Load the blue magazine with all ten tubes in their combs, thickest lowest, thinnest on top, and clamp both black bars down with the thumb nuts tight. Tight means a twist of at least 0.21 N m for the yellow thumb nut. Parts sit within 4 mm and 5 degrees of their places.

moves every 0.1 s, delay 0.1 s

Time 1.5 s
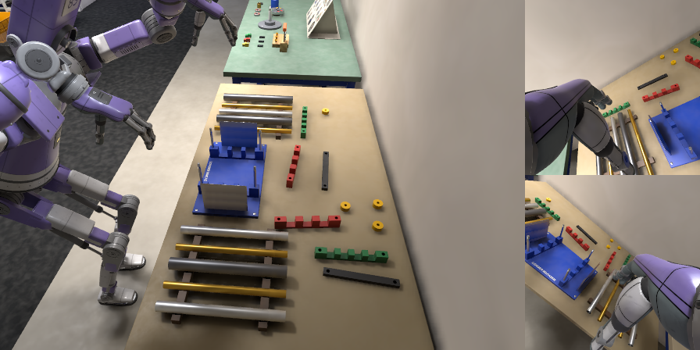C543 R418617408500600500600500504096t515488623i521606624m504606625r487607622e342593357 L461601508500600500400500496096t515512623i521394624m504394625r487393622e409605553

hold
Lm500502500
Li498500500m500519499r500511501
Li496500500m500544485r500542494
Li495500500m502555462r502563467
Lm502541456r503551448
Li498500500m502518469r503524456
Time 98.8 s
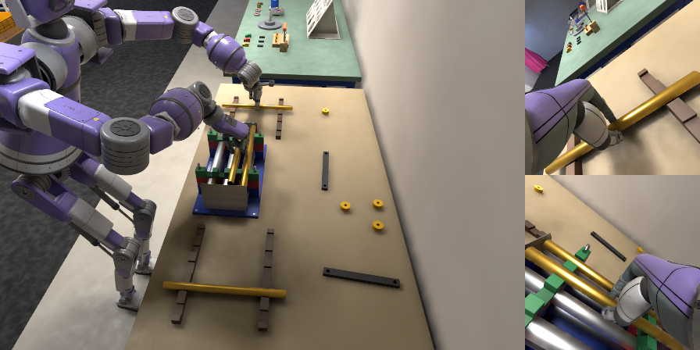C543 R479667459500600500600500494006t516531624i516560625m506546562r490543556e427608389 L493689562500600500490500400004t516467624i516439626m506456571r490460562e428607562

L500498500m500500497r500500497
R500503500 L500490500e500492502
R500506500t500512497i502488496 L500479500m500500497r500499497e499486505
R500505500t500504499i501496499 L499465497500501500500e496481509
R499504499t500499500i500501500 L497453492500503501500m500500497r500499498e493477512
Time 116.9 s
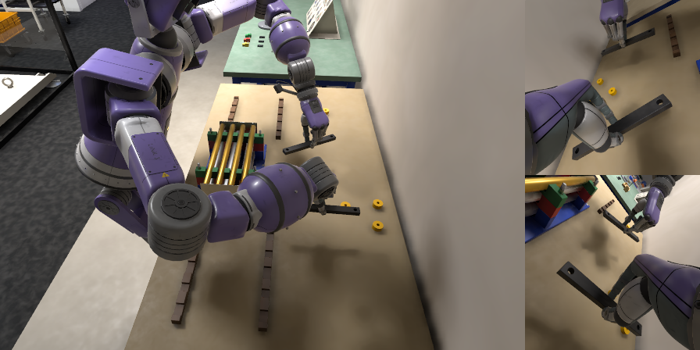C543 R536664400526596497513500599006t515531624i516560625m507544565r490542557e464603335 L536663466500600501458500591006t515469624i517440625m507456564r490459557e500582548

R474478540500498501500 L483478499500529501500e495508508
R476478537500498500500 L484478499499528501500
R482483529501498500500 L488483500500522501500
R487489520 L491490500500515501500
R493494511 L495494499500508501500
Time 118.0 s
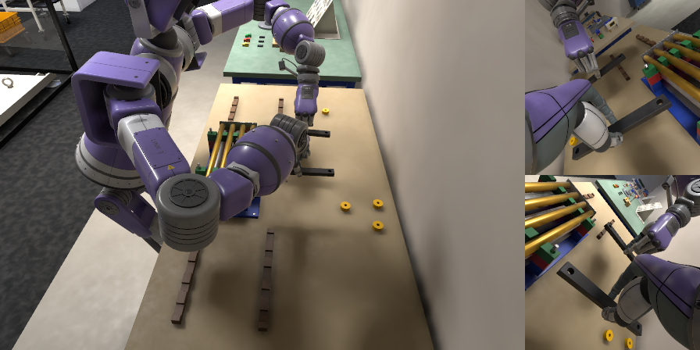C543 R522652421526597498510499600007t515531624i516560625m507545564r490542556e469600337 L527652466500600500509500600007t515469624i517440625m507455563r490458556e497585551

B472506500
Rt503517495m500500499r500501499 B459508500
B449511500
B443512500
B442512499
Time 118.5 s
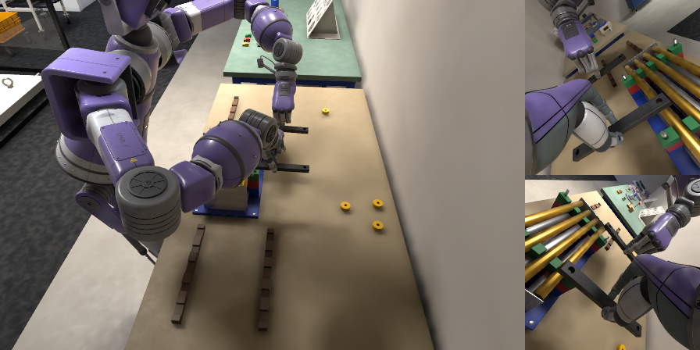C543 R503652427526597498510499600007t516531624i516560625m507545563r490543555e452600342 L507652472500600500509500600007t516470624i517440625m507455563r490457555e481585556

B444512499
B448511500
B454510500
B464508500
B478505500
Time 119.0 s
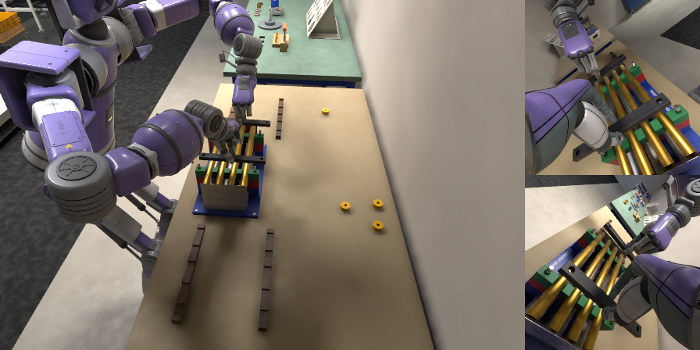C543 R474652436526596498510499600007t516531624i516560625m507545563r490543555e423600351 L479652480500600500509500600007t516470624i517440625m507455563r490457555e452585565

B491502500
hold
hold
hold
hold
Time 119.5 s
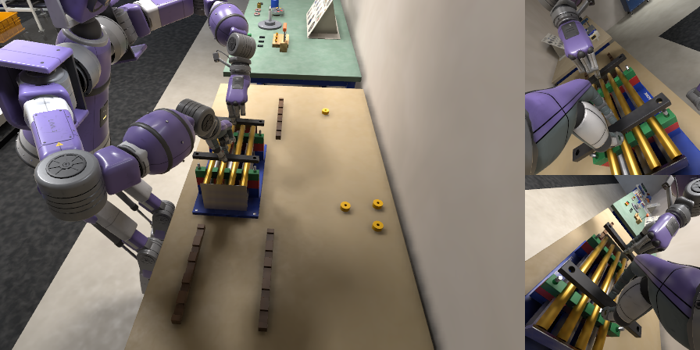C543 R472653436526597498510499600007t516531624i516560625m507545563r490543555e417600353 L476652481500600500509500600007t516470624i517440625m507455563r490457555e446585567

hold
hold
hold
R500505500 L500505500
R500510500501500499500 L500510499499499499500
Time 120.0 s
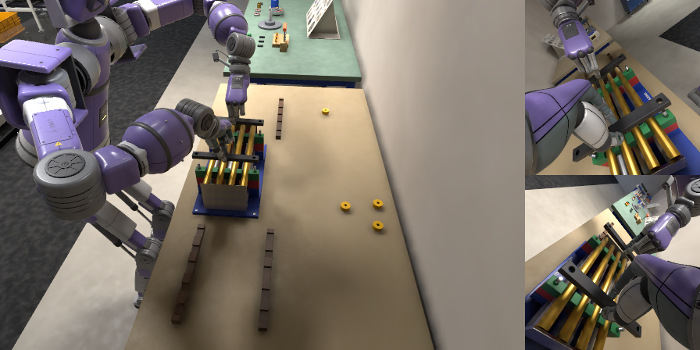C543 R471653437526597498510499600007t516531624i516560625m507545563r490543555e417600353 L476652481500600500509500600007t516470624i517440625m507455563r490457555e446585567

R500512500502499499500 L500512499499499498500
R500510499502499499500 L500511500
R500506499 L500507500500500499500
hold
L500500500
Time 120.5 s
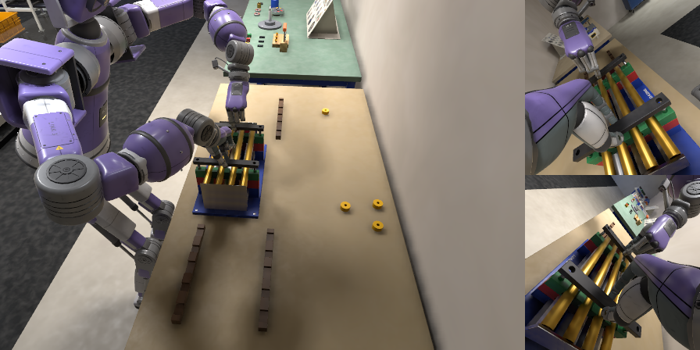C543 R471658436527596501509497600007t516531624i516560625m507545563r490543555e416602352 L476658481502600499508500600007t516470624i517440625m507455563r490457555e447587567

hold
hold
R500500501
R501501501 L500501500
R501502501499500500500 L501502501499500501500
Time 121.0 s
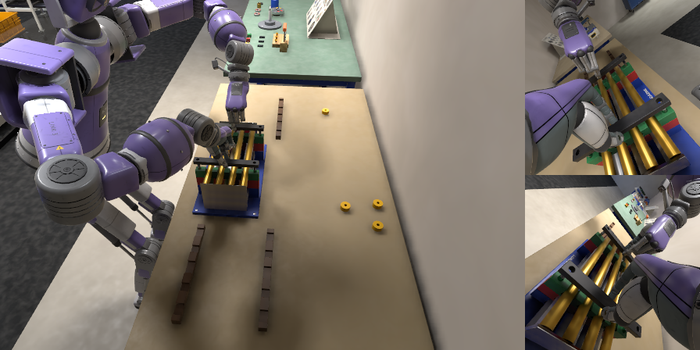C543 R471658437527596501509497600007t516531624i516560625m507545563r490543555e416602352 L476658481502600499508500600007t516470624i517440625m507455563r490457555e447587567

R500503500t501517494i502485494 L501503500
R500504500 L500504500500500500500
R500504500 L499504500
L499504500
R500501500
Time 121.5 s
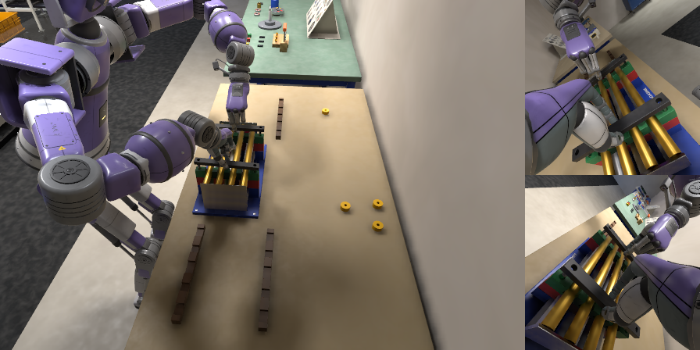C543 R471659437527596500509498600006t516531624i515561625m507545563r490543555e417603353 L476659481502600499508501600007t516470624i517440625m507455563r490457555e447588567

hold
hold
R500496500 L499500500
R500493500 L499497500
R500491500 L500494500
R500492500 L500492500
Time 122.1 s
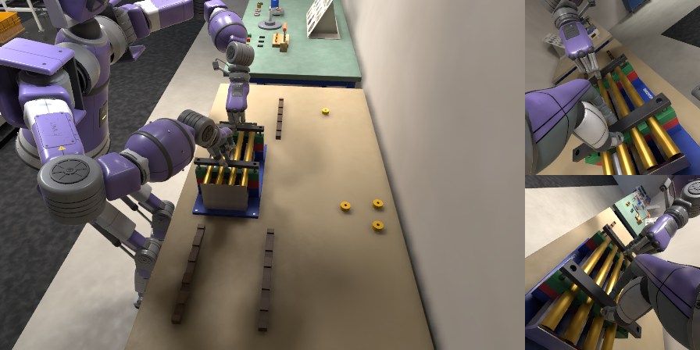C543 R471658437527596500509498600006t516531624i515561625m507545563r490543555e417603353 L476659481502600499508501600007t516470624i517440625m507455563r490457555e447588567

R500495500 L500494500
hold
hold
L500500500
hold
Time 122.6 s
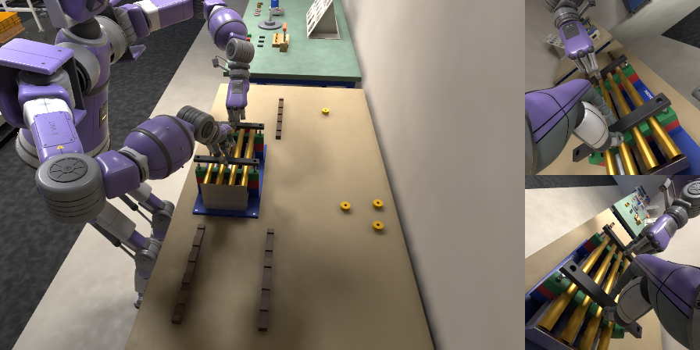C543 R472656437527596500509498600006t516531624i515561625m507545563r490543555e417602353 L476656481502600499508501600007t516470624i517440625m507455563r490457555e446588567

Rt500516495
hold
R499502499501499500500 L499502500
R499504498501498500500 L499504500500500499500
R500503499
R500501500 L500501500
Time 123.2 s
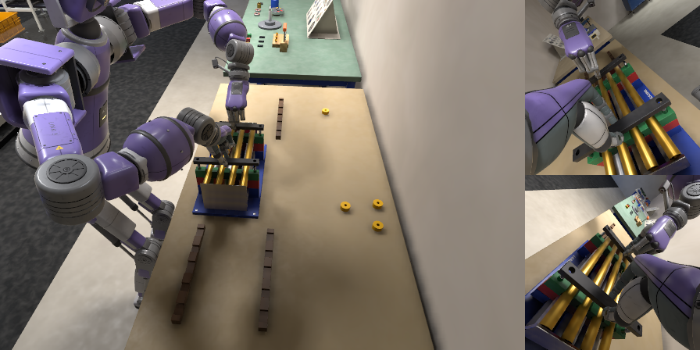C543 R471657437527596501508497600006t515531624i515561625m507545563r490543555e416602352 L476657481502600499508501600007t516470624i517440625m507455563r490457555e446588567

hold
hold
hold
R500500500501502500500
R500500500501504500500
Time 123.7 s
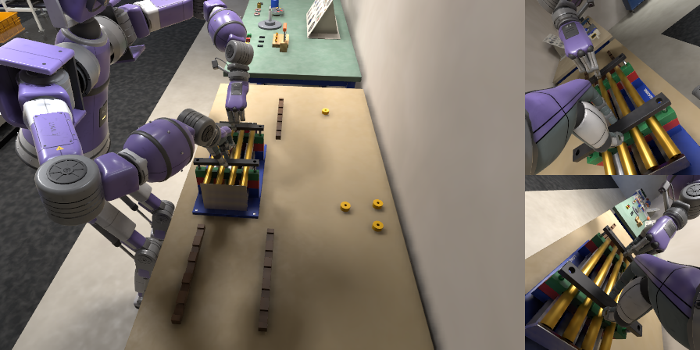C543 R471657437527596501508497600006t515531624i516561625m507545563r490543555e416602352 L476658481503600499508501600007t516470624i517440625m507455563r490457555e446588567

Lt503483495
hold
hold
hold
hold
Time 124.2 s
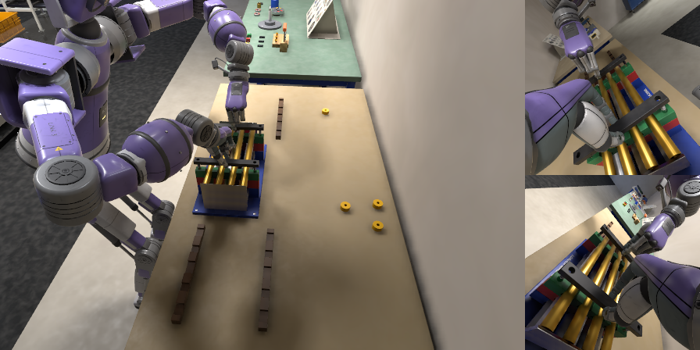C543 R471658436527596501511496599006t515531624i516561625m507545563r490543555e416603352 L476658481503600499508501600007t517470624i517440625m507455563r490457555e446588567

R499500500
hold
hold
R500500500
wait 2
L500499500500503500500e502496497
R500500500501500501500 L500499500501506499500e503497496
hold
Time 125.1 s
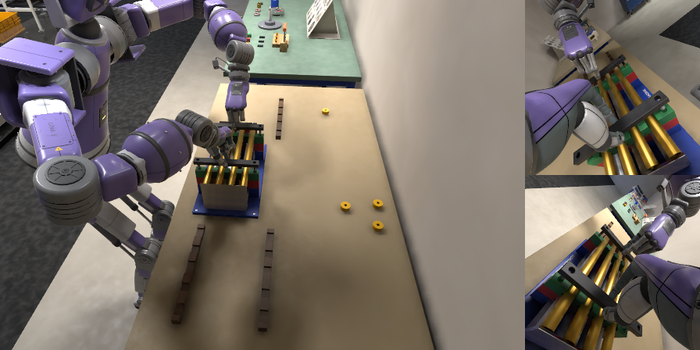C543 R471658437527596501511496599006t515531624i516561625m507545563r490543555e416603352 L476658481503600499511501599007t518470624i517440625m507455563r490457555e447587567

R500500500500500500500
hold
hold
L500500500
R500500500 L500501500
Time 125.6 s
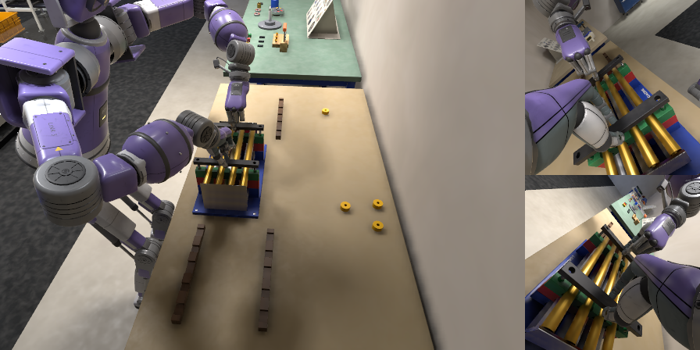C543 R471658437527596502511495599006t515531624i516561625m507545563r490543555e415603352 L476658481503600500513500599007t518470624i517440625m507455563r490457555e447587566

R500502500 L500503500
R500503500 L500504500t501483495
R500504500 L500504500
R500504500 L500504500
hold
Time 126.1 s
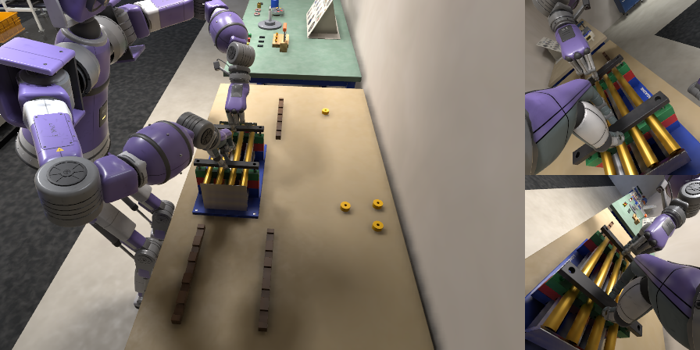C543 R471660437527596502511495599006t515531624i516561625m507545563r490543555e416603352 L476659481503600500513500599007t517470624i517440625m507455563r490457555e447588566

hold
hold
R500502500 L500502500
R500505499 L500505500
R501505499 L501505500
R502503500 L502503500
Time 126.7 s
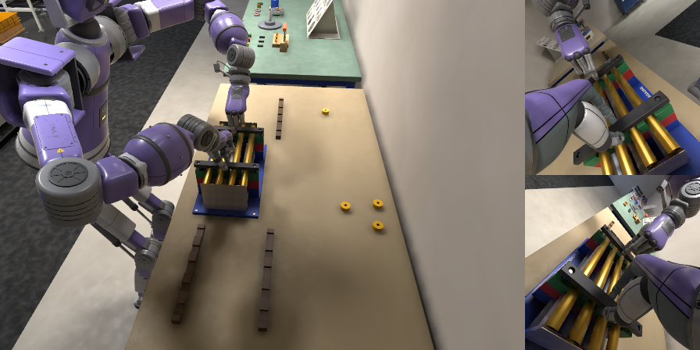C543 R471661436527596502511495599006t515531624i516561625m507545563r490543555e416604352 L476661481503600500513500599007t517470624i517440625m507455563r490457555e447589566

R501502501 Lt500483494
R500501501 L500501501
R499501501 L499501501
R498501500t503516495i503485495 L498501501
L498501500
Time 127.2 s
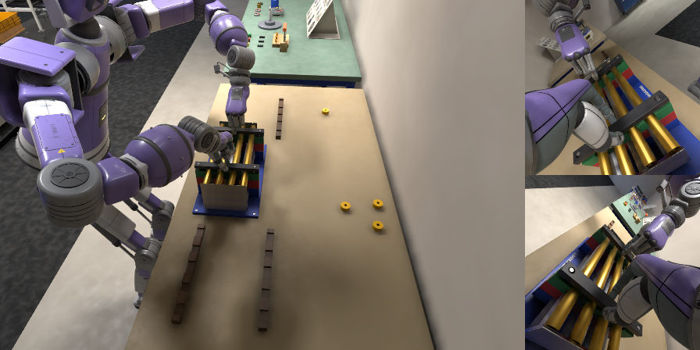C543 R471662437527596502511495599006t515531624i516560625m507545563r490543555e416604352 L476662481503600499513500599007t517469624i517440625m507455563r490457555e447590566

R499499499 L499501499
R500499499 L500501498
R501500499 L501500499
L501500500500501500500
R500501501
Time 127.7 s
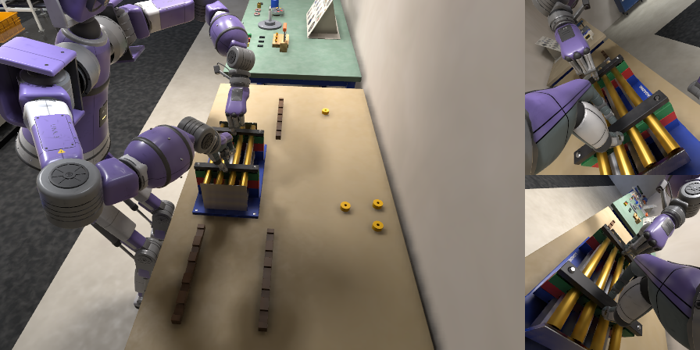C543 R471662436527596502511495599006t516532624i517561625m507545563r490543555e415605352 L476662481503600500513500599007t517469624i516440625m507455563r490457555e448590566

hold
L500500500
hold
hold
R500502500 L500502500
R500504500 L500504500
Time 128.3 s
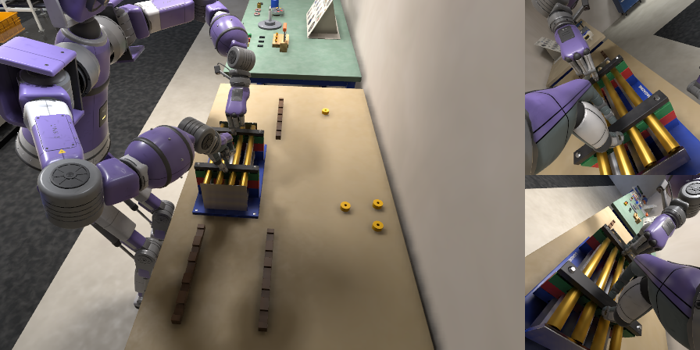C543 R471663436527596502511495599006t516532624i517561625m507545563r490543555e416605352 L476663481503600500514500599007t517469624i516440625m507455563r490457555e448590566

L500503500
L500501500
hold
hold
R500501500t501508498i501492498 L500501500t500492498i501508498
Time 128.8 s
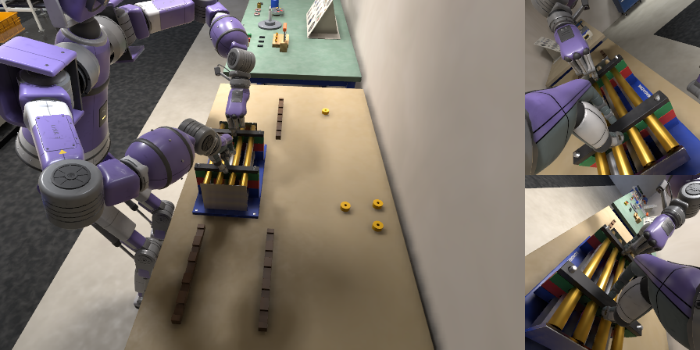C543 R471664436527596502511495599006t516532624i517561625m507545563r490543555e416605353 L476664481503600500514500599007t517469624i516440625m507455563r490457555e448591566

R500502500t500499500i500499500 Lt500501500i500501500
R500501500i500501500 Li500499500
R500500500t500498500i500501500 L500499500t500501500i500499500
R500495500t500498500i500502500 L500495501t500502500i500498500
R500490500t500497500i500502500 L500490500t500502500i500497500
R500488500t500495500i499506499m500499504r500498504 L500488500t499505500i499493499m500501504r500502504
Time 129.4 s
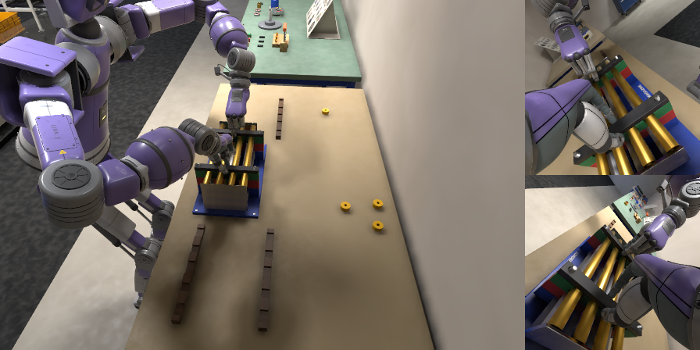C543 R471663437527596502511495599010t516529624i517563626m507545563r490543555e416605352 L476663481503600500514500599010t517472624i516437626m507455563r490457555e448591566

R500489500t500496500m500499506r500497506e500491498 L500489500t499503500m500501506r500501505
R500494500i499504500m499500506r500498508e501495500 Li499496500r500501506
Rm499500506e500499500 L501498500m499500506r500501506
R500500500m500500506r500500504 Lt499500500m499500506r500501505
Rm500500502 L500500500r500501504
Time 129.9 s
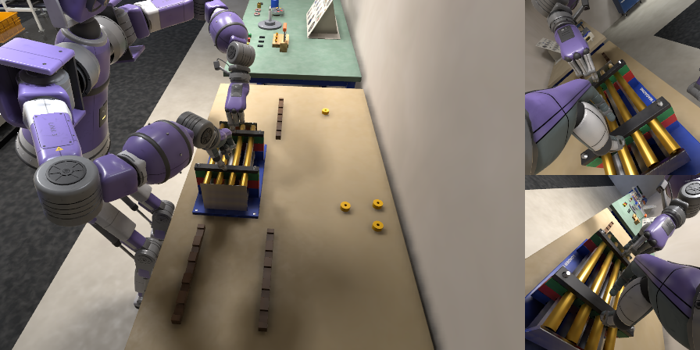C543 R471659436527596502511495599017t515525624i516570625m506544569r490541563e416603352 L476659481503600500514500599017t516475624i515430625m507456569r490459562e447589566

Rm500500502r500500502 Lm500500501
Lt500504501i500495501m500500503
Rm500500502 Lt500515502i500487501m499496522
Lt500527501i503473500m498474544
Lt500531498i507471498m499449546
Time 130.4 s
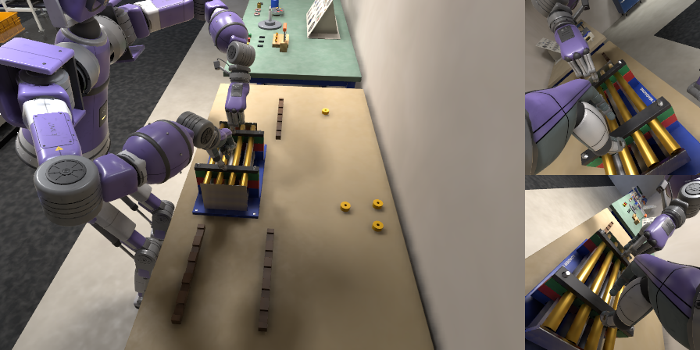C543 R471659436527596502511495599017t515524624i516570626m506543573r490541566e416603352 L476659481503600500514500599024t515480625i515425626m506457579r490460566e447589566

Lt500523497i505482498m501442528
Li505490498m502467508
Li503496499m502482500
hold
Lm500495500
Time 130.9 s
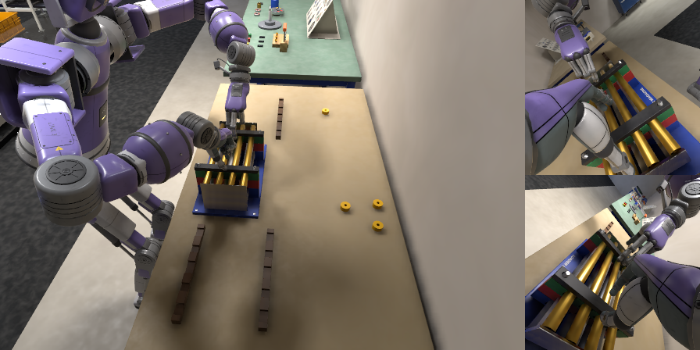C543 R471659436527596502511495599017t515524624i516570626m506544574r490541566e416603352 L476659481503600500514500599096t515512623i523395624m506399625r490460566e447589566

Rt499496501i500505501m500500504
Rt499485503i502514502m499505523
Rt500473501i505527501m498528544
Rt500470498i506526499m498548545
Rt501478496i506519497m500551526
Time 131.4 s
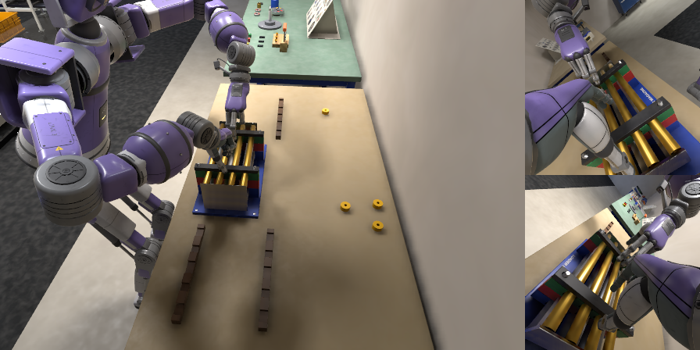C543 R471659436527596502511495599042t515510627i517585628m505549599r490541566e416603352 L476659481503600500514500599096t515512623i524394624m506394625r490460566e447589566

Rt500488497i504510497m503538507
Rm502520500
hold
hold
R503491500500502500500 L503495505500497500500
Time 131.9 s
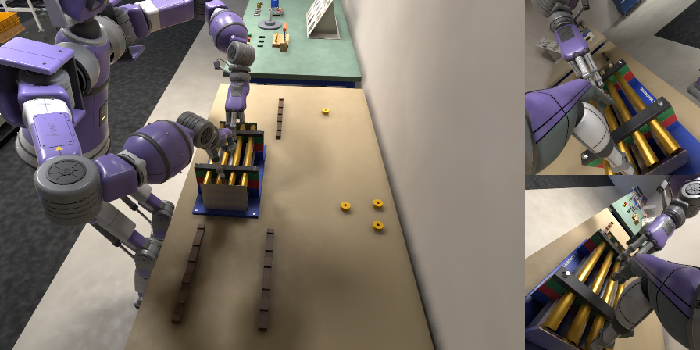C543 R471659436527596502511495599096t515488623i523602626m506606626r490541566e416603352 L476659481503600500514500599096t515512623i524394624m506394625r490460566e447589566

R509484499500505501500 L506491512500494500500e491493510
R526487498500513503500 L511493525500489500500e484494517
R544494497500523505500t500508502i501500500m500497500 L518499538500483501500t500497501i500506501m500503500e479498521
R555506497501529507500t500514502i500494500m500491500 L523507547500479501500t500492501i500512501m500509500
R559516497502531507500t500516501i500491500m500488500 L524511551500478501500t500489501i500515501m500512500
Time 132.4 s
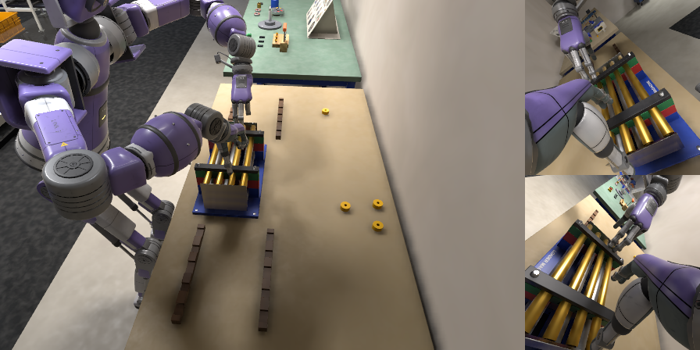C543 R482654435522597497531496595096t515489623i524601626m506606626r490541566e421601355 L481656491503600500497500600096t515512623i524396625m506394625r490460566e441587573

R559523495502531506500t500512500i500492499m500489500 L524514552500477501500t500489500i500512500m500512500
R559526494503531505500t500510500i500492499m500489500e529511529 L525515552500476500500t500488500i500512500m500512500e479505515
R558527495504531504500t500512500i500490500m500488500 L524515551500477500500t500487500i500512500m500512500e482503512
R558527495504530504500t500512500i500488500m500488500 L524515551500477500500t500486500i500511500m500512500e486505509
R553526495504528503500t500504500i500488500m500488500 L524516552500477501500t500488500i500505500m500511500e490505506
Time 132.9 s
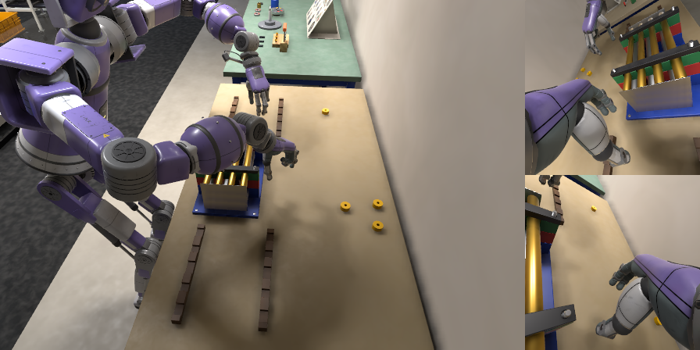C543 R513666433506600494578499562063t515510625i524587625m506588626r490541566e437606370 L494664519501600500455501589063t515494624i524418625m506413625r490460566e429591582

R547524495504526502500t500502500i500495500m500495500 L525516553500476501500t500496500i500503500m500505500
R536517496503519501500t500502500i500496500m500495500 L525515552500476500500t500497500i500502500m500504500
R523512497502512500500 L524516551501477500500t500501500m500501500
R511506498501506499500i500497499m500497499 L522514547501479500500t500494499i500504499m500504499r500500499
R503503499t501508499i500495499m500495499r500500498 L519512540500482499500t500499500i500501500m500501500r499500500
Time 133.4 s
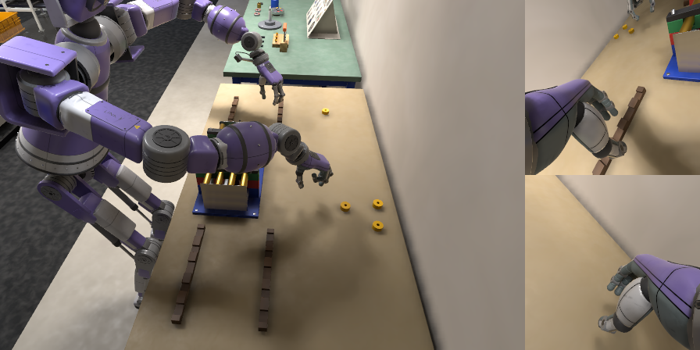C543 R535676431499600500596501527044t515517625i524576626m506576626r490541566e447612389 L508672548499600500421500561044t515484624i524425625m506424625r490460566e426594584

Rt500501500i501500500m501500500r500499500 L514509527500487499500t500493500i500503500m500503500r500500499e505502497
Rt500499500i500502501m500501501 L510506519501491500500t500501501i500498501m500499501r500500501e507499496
Rm500502500r500500501 L505502509501496500500t500501500i500498500
L501501502
hold
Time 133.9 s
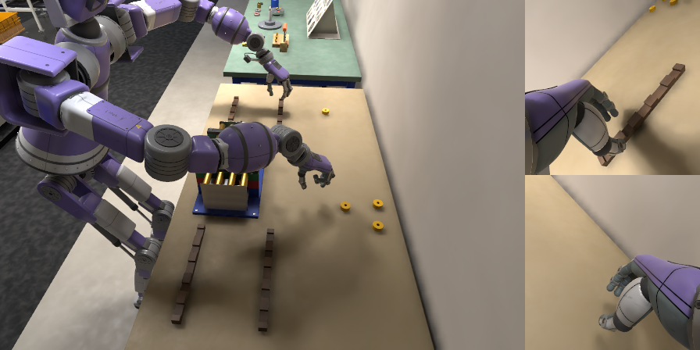C543 R536676430500600500597500526041t515519624i524575626m506575626r490540566e447613389 L514676562499600500409500542040t515481625i524425626m506425626r490460566e428595583

hold
hold
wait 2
L501500499
hold
hold
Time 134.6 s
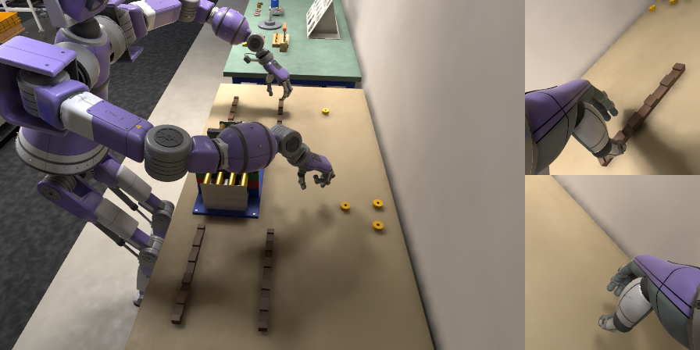C543 R536677430500600500597500526042t515518624i524576626m506575625r490540566e447613389 L515677562500600500410500543042t515482624i524425625m506425626r490460566e428595583

hold
B504500500
B514500500
B527499500
B540499501
B551498501
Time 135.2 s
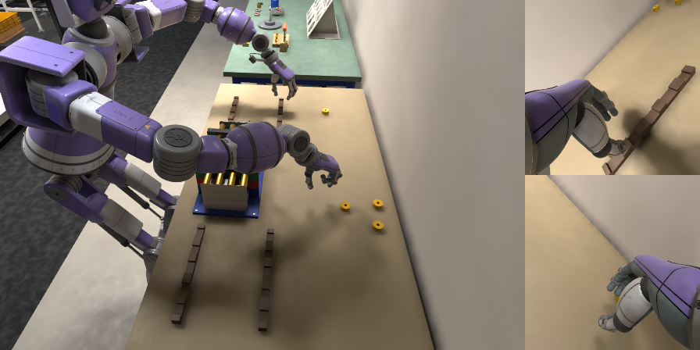C543 R543676430501600500597499526042t515518624i524576626m506575625r490540566e453613389 L522676561500600500409500542042t515482624i524425625m506425626r490460566e434595582

B557498501
B561498501
B558499501
B553499500
B543499500
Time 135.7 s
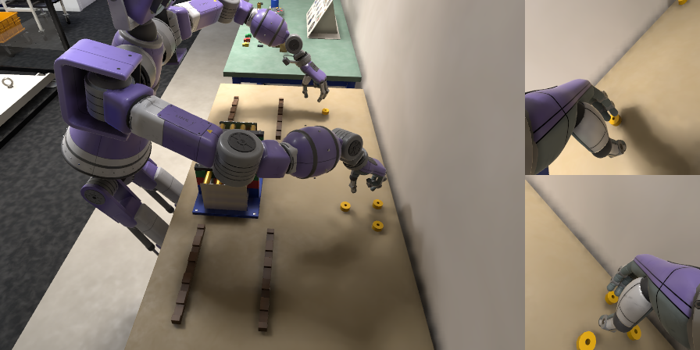C543 R575677426500600500597500526042t515518624i524576626m506575625r490540566e484613385 L554677558499600500409499542042t515482624i524425625m506425626r490460566e464595579

B532499501
B519499501
hold
hold
hold
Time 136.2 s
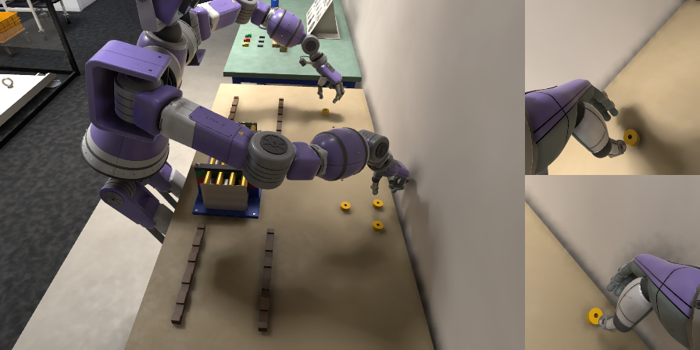C543 R587677425500600500596500526042t515518624i524576626m506575625r490540566e499613384 L566677556499600500409499542042t515482624i524425625m506425626r490460566e479595577

hold
L502501500
hold
hold
hold
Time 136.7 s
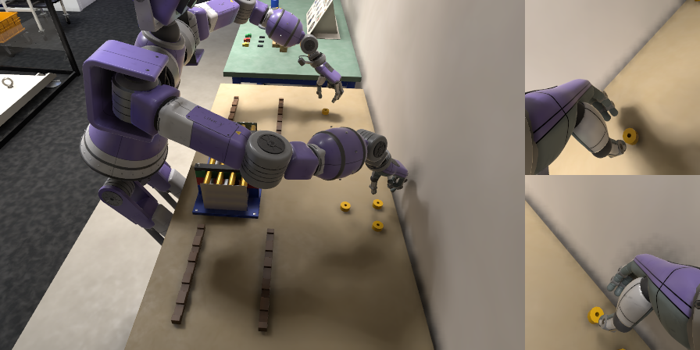C543 R587677425500600500596500526042t515518624i524576626m506575625r490540566e499613384 L565677557500600500409500542042t515482624i524425625m506425626r490460566e479596577

hold
R500509499 L501509499
R499518498 L501518498
R499524498 L501524497
R499527498t500504500i500496500m500498501 L501527497t500497500i500503500m500503500
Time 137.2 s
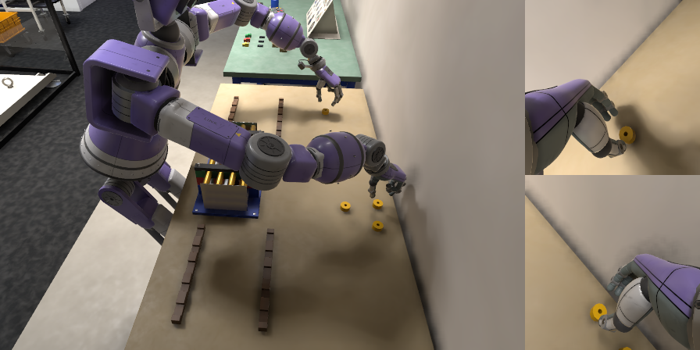C543 R587682425500600500596500526042t515518624i524576626m506575625r490540566e499615384 L565682556499600500409499542042t515482624i524425625m506425626r490460566e480597576

R500525499t500506500i500494500m500496501 L501525499t500495500i500505500m500506500
R500519500i500494500m500495500 L500519500
R500510500t500505500i500494500m500494500 L500510500t500496500i500505500m500506500
Rt500504500i500494500m500494500 Lt500496500i500505500m500506500
Rt500504500i500493500m500495500 Li500505500m500506500
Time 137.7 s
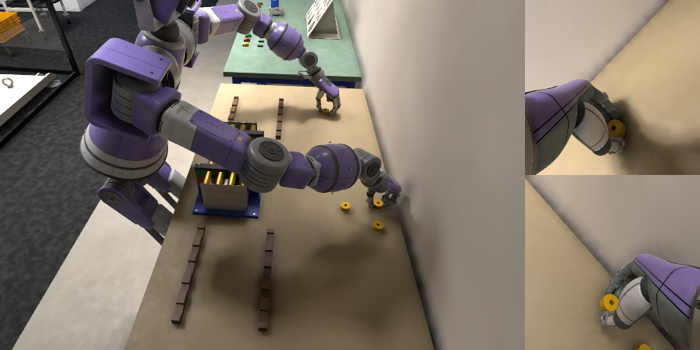C543 R586691424500600500596500526029t515525625i524568626m506569626r490540566e498621388 L566692556499600500409499542030t515477624i524431625m506432626r490460566e483604573

R500500500t500505500i500493500m500494500 L500500500t500496500i500505500m500506499
Rt500503499i500497499m500498499 Lt500501500i500505500m500501499
R500499500t501509498i499496498m500497498r500500499 L500499500i500505500
R499491500500499500500t501515496i499494497m500495497r500500497 L499492499t500494499i500501499m500503499r500500499
R497482500500496500500t501516496i499493498m500494498 L498483495500499500500t501487498i499502499m500506499r500500497
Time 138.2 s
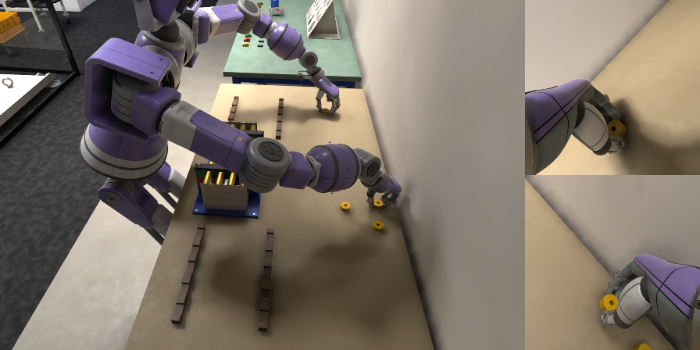C543 R586691424500600500596500527024t515526625i524564626m506565625r490540565e498621388 L566691555500600500409499542026t515477625i524437626m506436625r490460566e483604573

R491478500500486500500i499492498m500493498r500500497 L495478486500495500500t501489498i499501499m500504499e498474504
R484479501500477501500t502515496r500500497 L491478477500492500500t501490498i499504499m500505498r500500497e498470503
R482480501500472500500 L489479471500492500500t501490497m500506497r500500497e496476503
R482484502500471500500r500500497 L488484469500491501500t500489497i499506498m500507497r500500497e494491504
R481489503500472501500 L488488469500490501500t500487496m500508497r500500497e492502505
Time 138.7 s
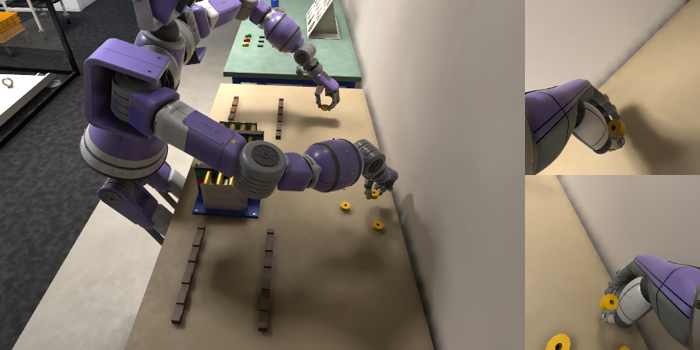C543 R580680425501600500581500558023t515527624i524564626m507565625r490540561e496616380 L561680545500600500405500532023t516474624i524435625m506436625r490460562e481592576

R480488503501470501500r500501497 L488486467500489500500i499506498r500500497e494506504
R476485502501463500500 L486482459499487500500t500486497e500502500
R470485502500456501500 L482480451500484500500r500499497e508500495
R469480503500452501500r500501498 L482477446500483500500e518497488
R468481504500451501500 L481479445500483500500e527495481
